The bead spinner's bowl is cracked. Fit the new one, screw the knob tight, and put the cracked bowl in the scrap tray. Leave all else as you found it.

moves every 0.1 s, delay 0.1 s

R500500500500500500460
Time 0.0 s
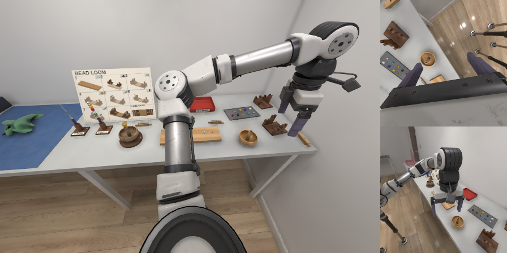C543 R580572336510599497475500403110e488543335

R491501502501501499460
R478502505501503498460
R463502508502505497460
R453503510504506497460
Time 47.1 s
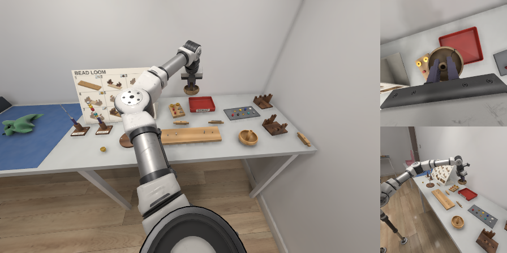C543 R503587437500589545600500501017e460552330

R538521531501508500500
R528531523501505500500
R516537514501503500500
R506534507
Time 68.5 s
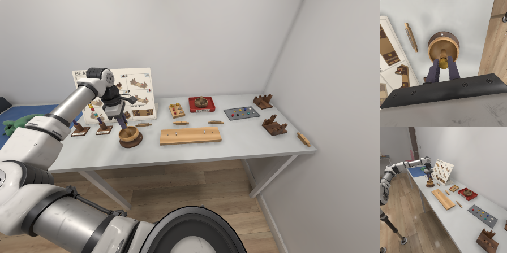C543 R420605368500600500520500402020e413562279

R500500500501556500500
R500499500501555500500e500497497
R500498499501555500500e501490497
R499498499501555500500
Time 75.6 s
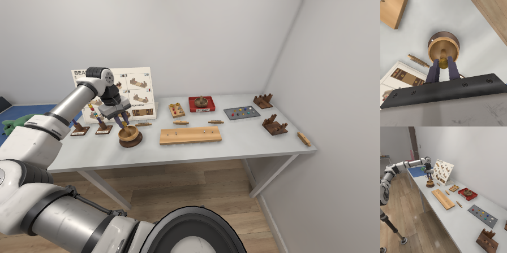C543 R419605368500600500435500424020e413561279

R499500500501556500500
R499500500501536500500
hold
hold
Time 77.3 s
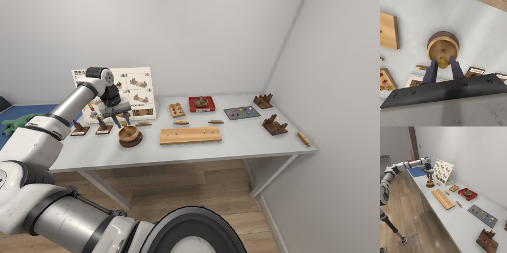C543 R419605368500600500415500447031e413563279

R500500500500441500500
R501500500500441499500
R501500500500441499500
R500500500499441500500
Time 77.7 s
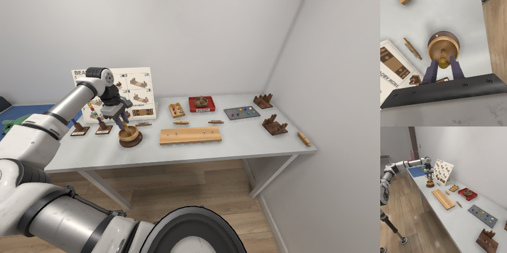C543 R419605368500600500494500400031e414560278

R500500500499441500500
R500500500500441500500
R500500500500441500500
R500500500500441500500
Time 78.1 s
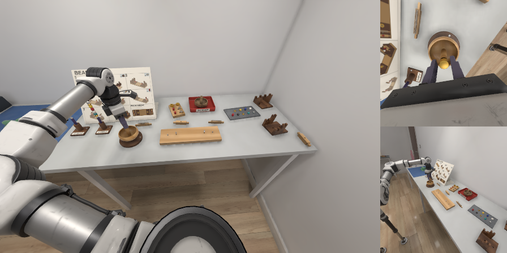C543 R419605368500600500563500422031e414556278

R500500500500441500500
R500500500500441499500
R500500500499441499500
R500500500499441500500
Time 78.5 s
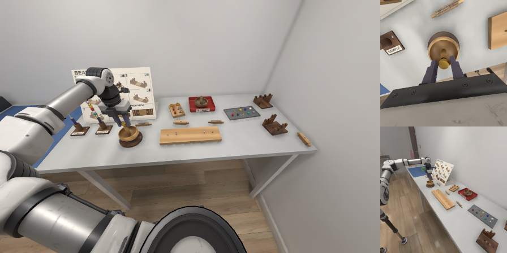C543 R419605368500600500600500495031e415552278

R500500500499441500500e503491499
R500500500500441500500
R500500500500441500500e503491499
R500499500500441500500e499502500
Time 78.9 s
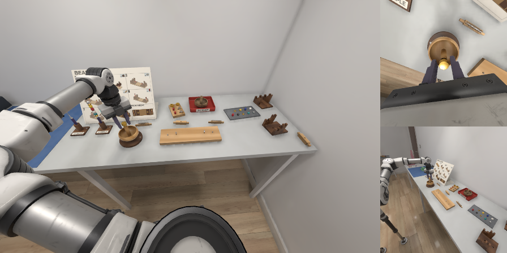C543 R419605368500600500570500571031e417548277

R500500500499441500500
R500501500499441500500e501498500
R500500500499441500500e499503499
R500500500500441500500
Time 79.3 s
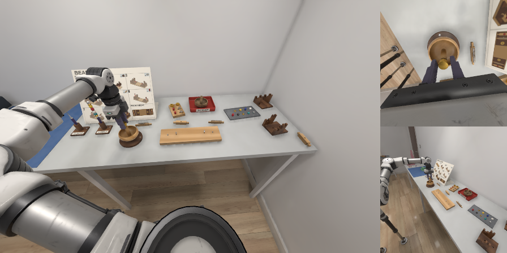C543 R419605368500600500493500600031e417547277

R500500500500441500500
R500499500499444500477
R500500500499461500500
R500500500500481500500
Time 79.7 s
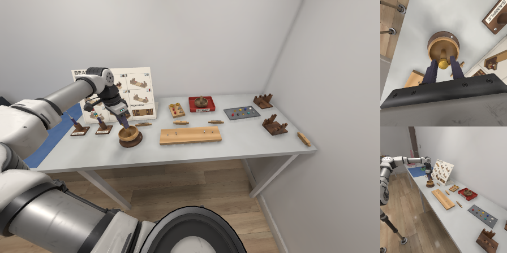C543 R419605368500600500417500556031e418545277

R500500500500494500500
hold
hold
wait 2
R500499500501524500500
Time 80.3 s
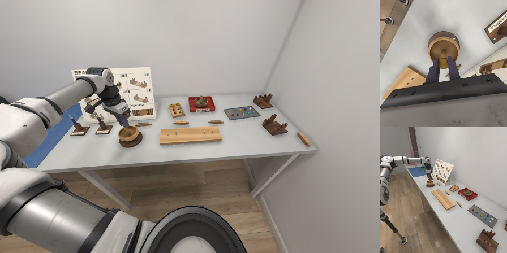C543 R419605367500600500412500548020e418544277

R499499500501547500500
R499499500501559500500
R499499500501560500500
R499499500501560500500
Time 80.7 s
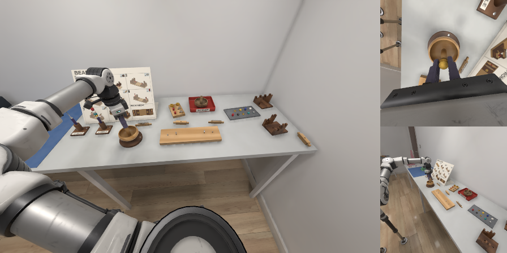C543 R419605367500600500448500586020e417547277

R499499500501560500500
R499499500501560500500
R499499500501559500500
R499499500501559500500
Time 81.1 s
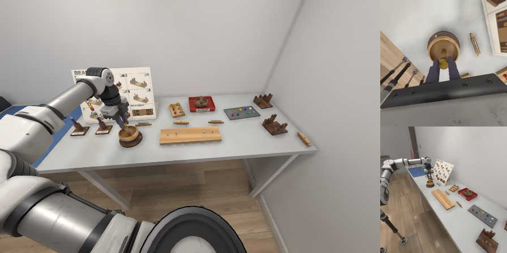C543 R419605367500600499521501598020e415552278

R499499500501560500500
R499499500501560500500
R499499500502560500500
R499499500501560499500
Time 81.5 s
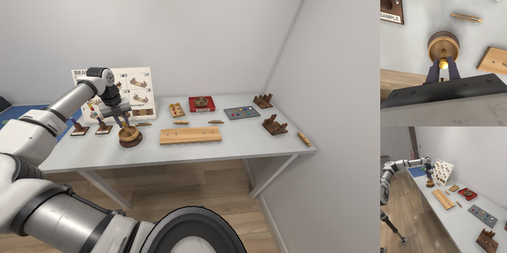C543 R419605367500600499592501539020e414556278

R499499500501560499500
R499499500501559500500
R499499500501559500500
R499499500501560500500
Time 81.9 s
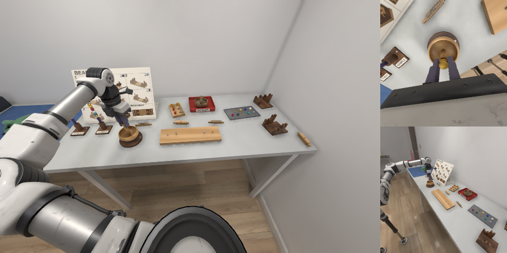C543 R419605368500600500590500456020e414560278

R499500500501560500500
R499500500501560500500
R499500500501560500500
R499500500501560501500e500500501
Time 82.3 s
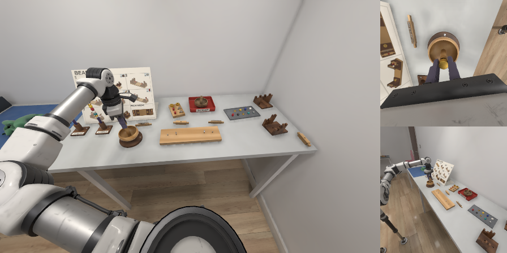C543 R420605368500600500526500403020e413563279

R499500500501560501500e501493500
R499500500501560500500
R499500500501560500500
R499500500501560500500
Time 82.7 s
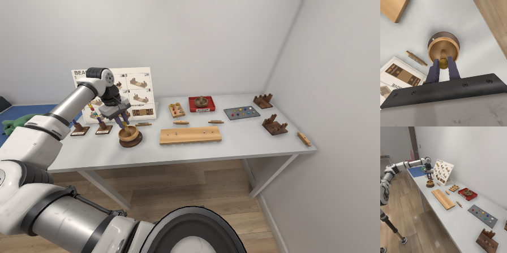C543 R419605368500600500444500417020e413562279

R499500500501556500500
R499500500501536500500
hold
hold
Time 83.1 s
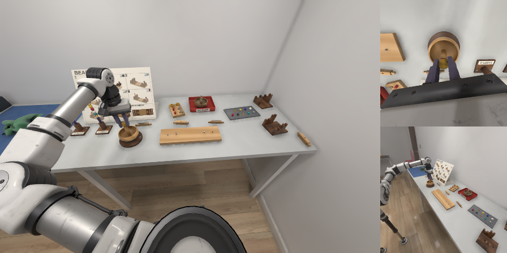C543 R420605368500600499403500475020e413564279

hold
R500500500500500500500
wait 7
R500500500500498500511
R499499500500493500500
R499499500500474500500
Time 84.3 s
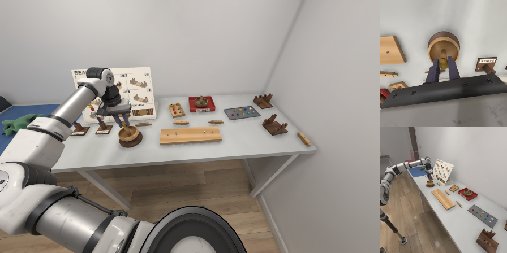C543 R420605368500600500403500477020e413564280

R499499500500455500500
R500500500500444500500
R500500500500441500500
R500500500500441500500
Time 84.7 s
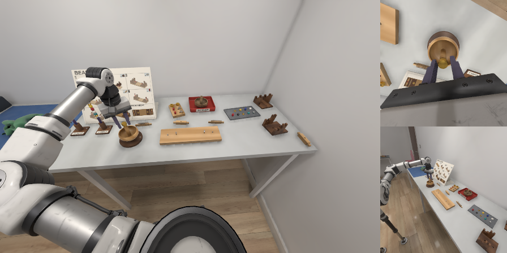C543 R419605368500600500429500430031e413562279

R501500500500441500500
R501501500500441499500
R500500500500441499500
R499500500499441499500
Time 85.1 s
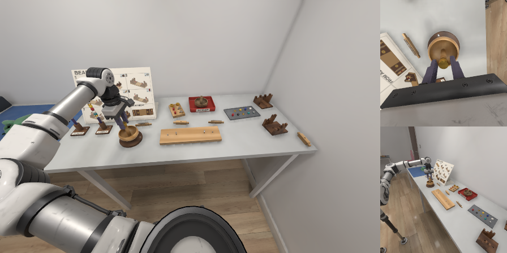C543 R419605368500600500505500400031e414559278

R500500500499441500500
R500500501499441500500
R500499500500441500500
R500500500500441500500
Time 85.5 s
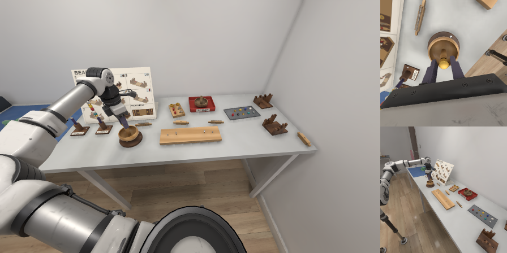C543 R419605368500600500578500438031e415556278

R500500500500442500500
R500500500499442500500e502493500
R500500500500441500500
R500500500500441500500
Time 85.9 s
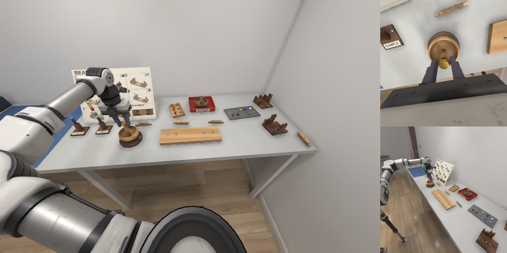C543 R419605368500600500600500506031e415552278

R500500500500441500500
R500500500499441499500
R500500500499441499500e501499500
R500500500500441500500e499502500
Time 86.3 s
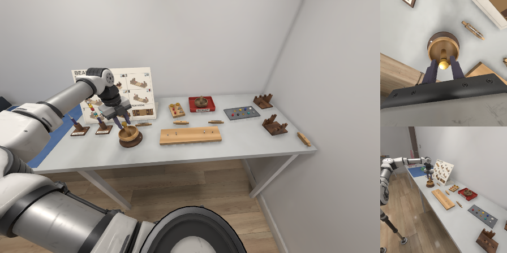C543 R419605368500600500553500585031e417548277

R500500500500441500500
R500499500499441500500e499503499
R500500500499441500500
R500501500499441500500
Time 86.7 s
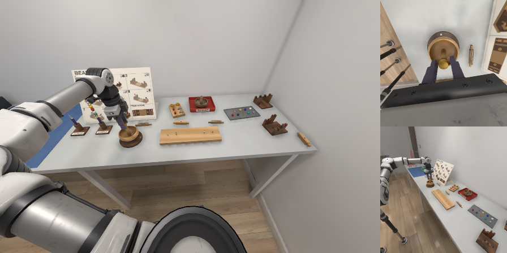C543 R419605368500600500483500598031e417548277

R500499500499445500477
R501500500500462500500
R500500500500481500500
R500500500500493500500
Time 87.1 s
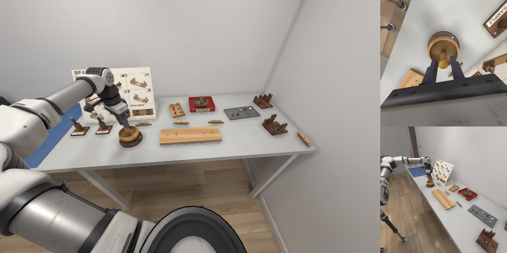C543 R419605368500600500415500553031e418545277

hold
hold
hold
hold
R500500500501524500500
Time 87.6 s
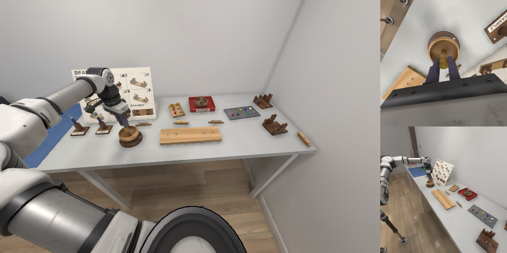C543 R419605368500600500412500548020e418544277

R500500500501548500500e494514500
R499500500501559500500
R499500500501560500500
R499500500501560500500
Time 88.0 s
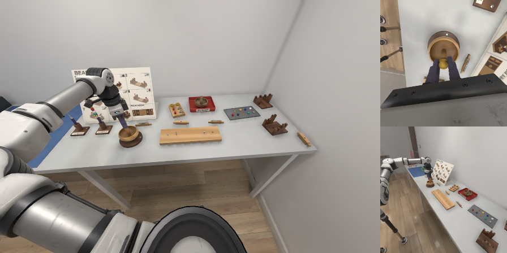C543 R419605367500600500458500591020e416549277

R500500500501560500500
R500500500501560500500
R500500500501560500500
R499500500501559500500
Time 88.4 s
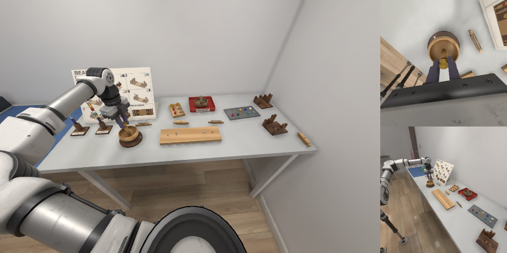C543 R419605367500600499542501591020e415553278

R499500500502559500500
R499500500502560500500
R499500500501560500500
R499500500501560500500
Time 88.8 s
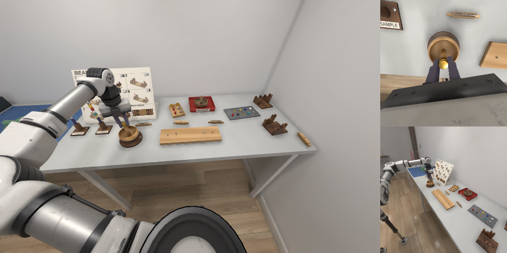C543 R419605368500600500596500529020e414557278

R499500500501560500500
R499500500500560500500
R499500500500560500500
R499500500501560500500
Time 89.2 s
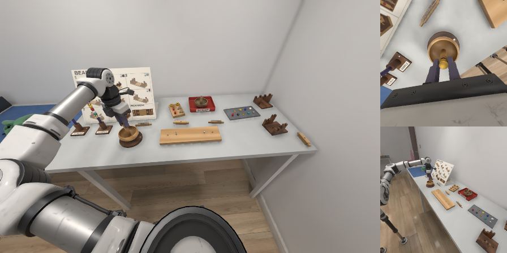C543 R419605368500600500590500456020e413560279

R499500500501560500500
R499500500500560500500
R499500500501560500500
R499500500501559500500e500498498
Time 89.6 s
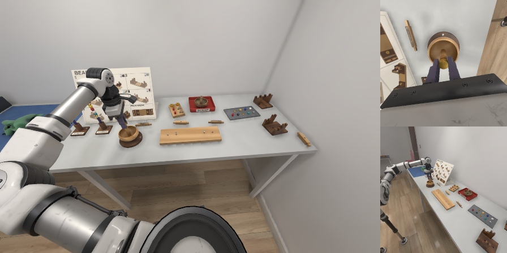C543 R420605368500600500515500401020e413563279

R499500500501559501500e501492499
R499500500501560501500
R499500500501560500500
R499500500501560500500
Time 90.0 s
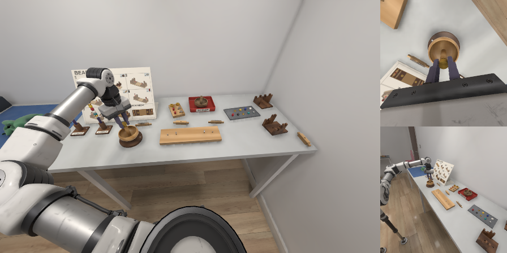C543 R419605368500600500444500417020e413562279

R499500500501556500500
R499500500501536500500
R499500500501514500500
hold
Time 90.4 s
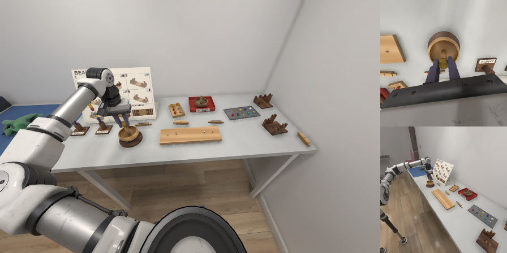C543 R420605368500600500403500476020e413564279

R499500500500500500500
hold
R500500500
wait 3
R499500500500498500511
R499500500500493500500
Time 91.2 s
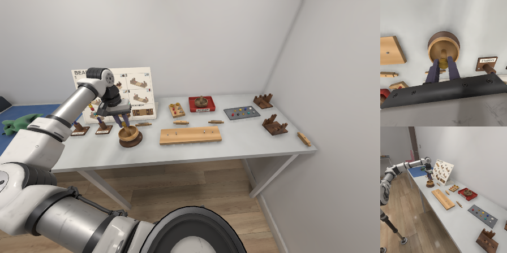C543 R420605368500600500402500478020e413564279

R499500500500474500500
R499500500500454500500
R500500500500443500500
R500500500499441500500
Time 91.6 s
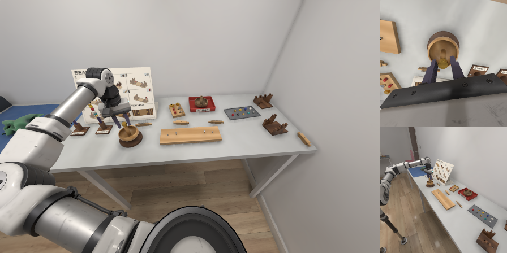C543 R419605368500600500411500455031e413563279

R500500500499440499500
R500500500500440499500
R500500500500441500500
R500500500500441500500
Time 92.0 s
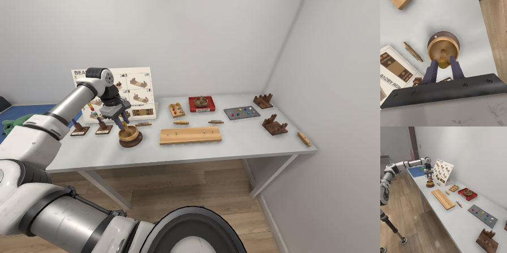C543 R419605368500600500485500401031e414560279

R501500501499440500500
R500500500499440500500
R500500500500441500500
R500500500500441500500
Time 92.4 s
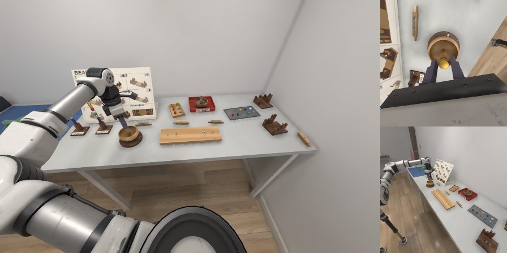C543 R419605368500600500564500423031e414557278

R500500500500440500500
R500500500500440500500e501495499
R500500499500441500500
R500500500500441499500
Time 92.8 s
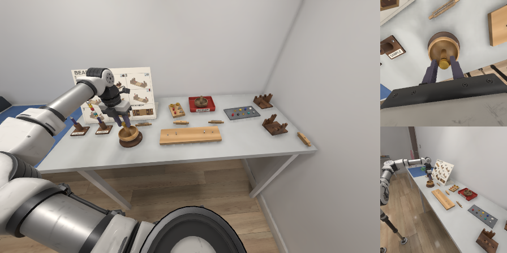C543 R419605368500600500599500487031e415553278

R500499500500440499500
R500500500499444500477
R500500500499461500500
R500500501500481500500
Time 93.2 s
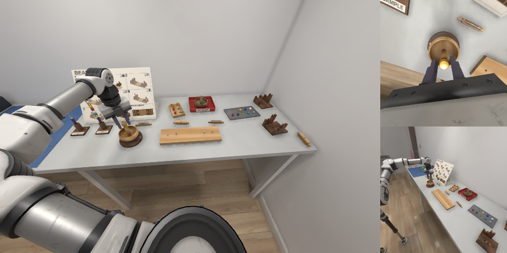C543 R419605368500600500569500573031e416550277

R500500500500493500500
hold
hold
hold
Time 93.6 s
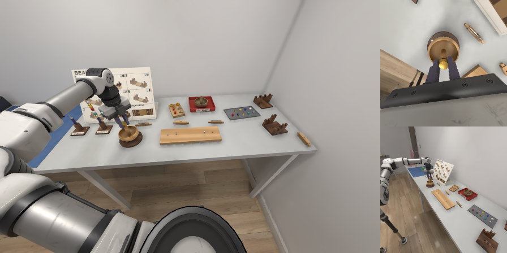C543 R419605368500600500554500584021e417549277

hold
R500500500500525500500
R500499500501550500500
R500499500501562500500
R500499500501563500500
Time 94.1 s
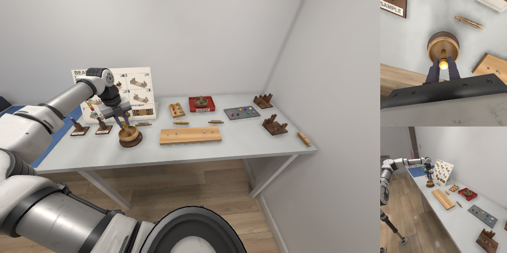C543 R419605368500600500586500552020e416551277

R500499500501563500500
R499499500501562500500
R499499500501562500500
R499500500501563500500
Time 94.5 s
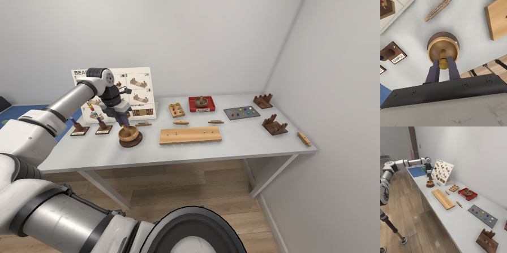C543 R419605368500600500594500466020e415555278

R499500500501563500500
R499500500501563500500
R499500500501562500500
R498500500501562500500
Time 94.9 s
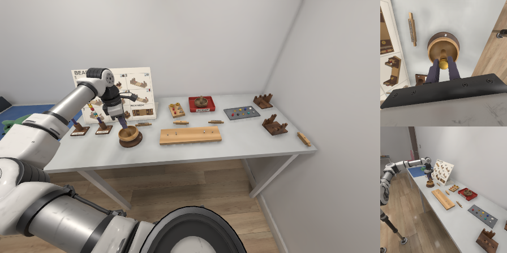C543 R420605368500600500532499405020e414559279

R498500500501563500500
R498500500501559500500
R498500500501538501500
hold
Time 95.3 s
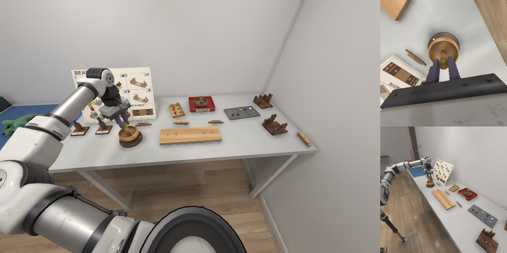C543 R419605367500600499451500413021e413562279

R499499500501503500500
hold
hold
R499499500500512500500
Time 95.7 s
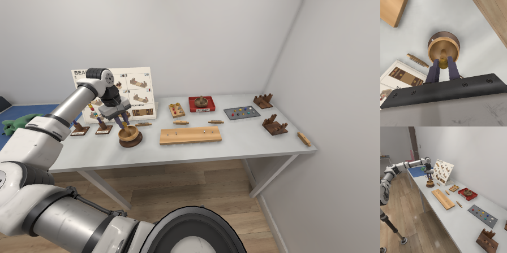C543 R419605368500600500446500416020e413563279

R499499500500524500500
R500499500500529500500
R500499499500529500500
R500499499500530500500
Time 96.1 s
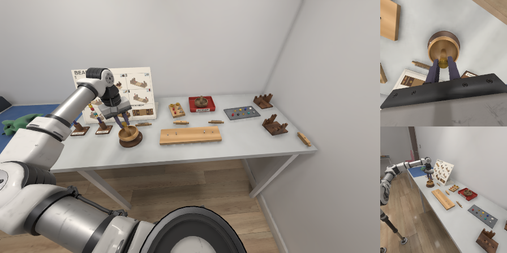C543 R419605368500600500423500436021e413563279

R500499499501528500500
R500500499501518500500
R499500499500508500500
hold
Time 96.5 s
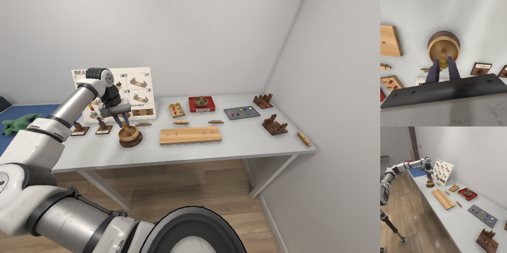C543 R419605368500600501408500462021e413565279

hold
R500500500
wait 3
R499500500500500500522
hold
hold
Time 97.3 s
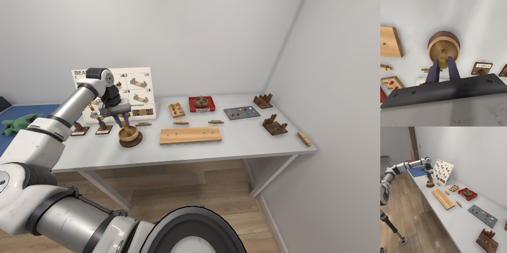C543 R419605368500600500407500464023e413564279

hold
R501499500
R500489500501498501500
R500476500502496502500
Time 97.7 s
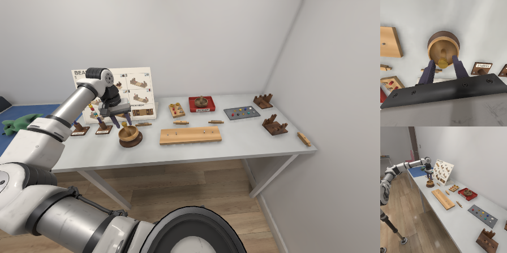C543 R419605368500600500407500464042e413564279

R502463496505493503500e503470488
R506457491507489504500e504462480
R512461482509487505500
R518471475510486505500
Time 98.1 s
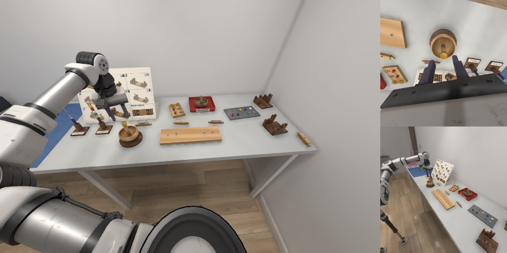C543 R420592366496600506411499454042e414554275

R520480470510486505500e497491460
R521484469510487504500e496499463
R519488473509489503500
R515491479508492502500
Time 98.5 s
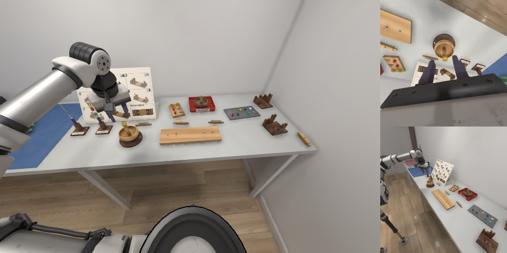C543 R429581353485597521423502437042e413549260

R509495488505495501500
R503498495
hold
hold
